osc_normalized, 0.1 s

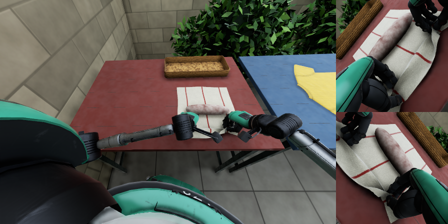R 445 -122 15, 1 0 -100, 74 67 0, 0, tips 18 47 119, 21 60 125, 4 58 124, -12 55 122, -28 57 109. L 380 40 16, 0 -1 -100, -100 4 0, 23, tips 14 -23 125, 21 -63 126, 4 -58 125, -12 -54 122, -28 -56 109. Base. Camera 112 28 513, 53 24 -81, 36 -93 -4

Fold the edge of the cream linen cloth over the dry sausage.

[0.000, 0.000, 0.000, 0.000, 0.000, 0.000, 1.00, 0.000, 0.000, 0.000, 0.000, 0.000, 0.000, 0.000, 0.000, 0.000, 0.000, 0.000, 0.000, 0.000, 0.000, 0.000, 0.000, 0.000, 0.000, 0.000, 0.000, 0.000, 0.64, 0.000, 0.000, 0.000, 0.001, 0.013, 0.001, 0.000, 0.009, 0.000, 0.000, 0.011, 0.000, 0.000, 0.010, 0.000, 0.000, 0.000, 0.000]
